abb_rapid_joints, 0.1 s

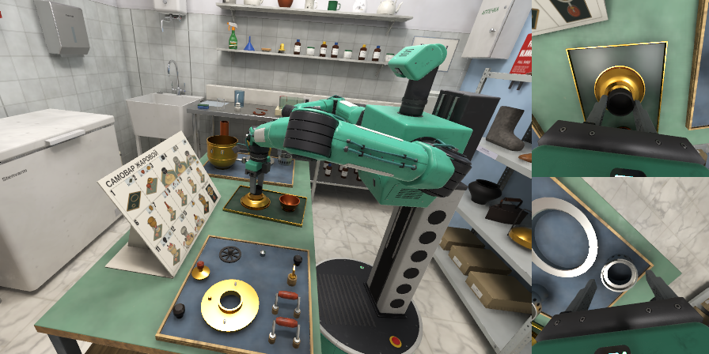R joints 102 85 -104 127 -91 88 -90, 414 -414 78, 0 0 -100, -73 -68 0, 91. L joints 106 15 -112 96 104 -71 48, 559 -1 71, 0 0 -100, -47 -88 0, 47. Torso joints 535. Base. Camera 557 853 541, -3 -90 -44, -100 0 8
T_ROB_R: MoveAbsJ [102.2,84.9,-104.0,127.5,-90.5,88.0,-90.3], vmax, fine, tool0;
T_ROB_R: g_MoveTo 91.5;
T_ROB_L: MoveAbsJ [105.8,15.2,-112.0,95.9,104.0,-71.1,47.7], vmax, fine, tool0;
T_ROB_L: g_MoveTo 46.9;
Set_torso [535.1];
Set_base [0.0,0.0,0.0];

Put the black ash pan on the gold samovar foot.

T_ROB_R: MoveAbsJ [102.1,84.6,-104.0,127.5,-90.5,87.9,-90.0], vmax, fine, tool0;
T_ROB_L: MoveAbsJ [105.8,15.4,-112.0,96.0,104.0,-71.2,47.6], vmax, fine, tool0;
T_ROB_L: g_MoveTo 37.3;
